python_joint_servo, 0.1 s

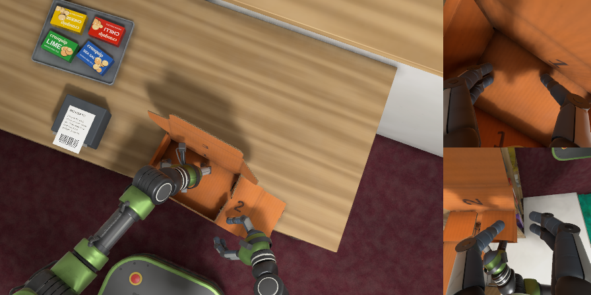R joints 6 -14 89 61 -42 157, 434 -97 828, 8 71 -70, -100 5 -6, 41, tips 0 -30 146, 12 28 147, -12 28 147. L joints -16 6 75 26 -46 109, 557 77 801, 28 16 -95, 38 -92 -4, 80, tips 0 49 145, 12 -48 147, -12 -48 146. Torso joints 735. Base. Camera 427 -83 2309, 14 6 -99, 40 -92 0
right.servo_j([0.112, -0.239, 1.553, 1.068, -0.726, 2.736])
right.gripper.move(0.041)
right.move_thumb(0.000, -0.030, 0.146)
right.move_index(0.012, 0.028, 0.147)
right.move_middle(-0.012, 0.028, 0.147)
left.servo_j([-0.285, 0.097, 1.310, 0.462, -0.811, 1.907])
left.gripper.move(0.080)
left.move_thumb(0.000, 0.049, 0.145)
left.move_index(0.012, -0.048, 0.147)
left.move_middle(-0.012, -0.048, 0.146)
torso.move(0.735)
base.move(0.000, 0.000, 0.000)

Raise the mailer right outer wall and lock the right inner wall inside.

right.servo_j([0.110, -0.235, 1.551, 1.062, -0.726, 2.743])
left.servo_j([-0.285, 0.106, 1.261, 0.469, -0.782, 1.891])
left.gripper.move(0.085)
left.move_thumb(0.000, 0.054, 0.145)
left.move_middle(-0.012, -0.046, 0.148)
torso.move(0.734)
